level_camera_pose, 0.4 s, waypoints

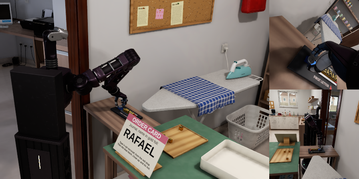R -66 910 1810, 0 100 -1, 79 1 62, 38, tips 12 14 104, 21 64 105, 5 64 105, -8 34 55, -18 33 50. Base. Camera 1805, 1 40 92, 100 -3 0
R483728702500600499579501562038t500500500i500500500m500500500r500500500l500500500 B500500500

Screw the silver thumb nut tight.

R486708706506600508578491561057t500490500i499510500m500510500
